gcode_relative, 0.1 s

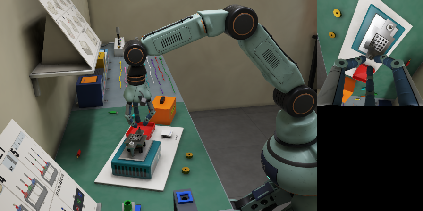R 542 18 961, 1 0 -100, 94 -34 1, 23, tips 0 -20 146, 17 9 146, -17 9 146. Base. Camera 558 987 1469, -8 -90 -42, -99 11 -4

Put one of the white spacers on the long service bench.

G91 G1 X-0.4 Y-1.0 Z-7.6 A0.0 B0.0 C0.0 S23.0
